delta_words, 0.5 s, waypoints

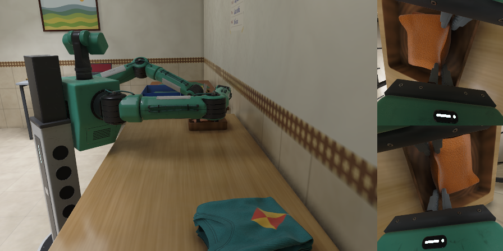R 149 457 1568, -12 90 43, -3 -43 90, 10. L 48 458 1566, 9 90 42, 4 41 -91, 9. Base. Camera 497, -1 29 96, 100 2 0

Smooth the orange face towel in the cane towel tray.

R right 0 tipaway 0 open 14 L right 0 tipaway 0 open 15 B500500500
